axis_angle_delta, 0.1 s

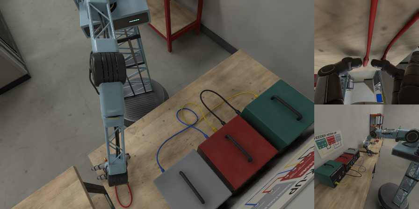R 734 -157 875, -46 -23 -86, 32 -94 8, 21, tips 0 -24 158, 30 123 158, 0 21 160, -30 125 157. Base. Camera 1019 142 1952, -47 1 -88, 22 97 -11

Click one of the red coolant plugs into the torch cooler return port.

position: 0.1 0.0 -0.6; rotation: 0.42 -0.43 0.80 0.6; gripper: 2.1; thumb: 0.0 0.0 0.0; index: 0.0 0.2 -0.2; middle: 0.0 0.0 0.0; ring: 0.0 0.0 0.0
base: 0.0 0.0 0.0
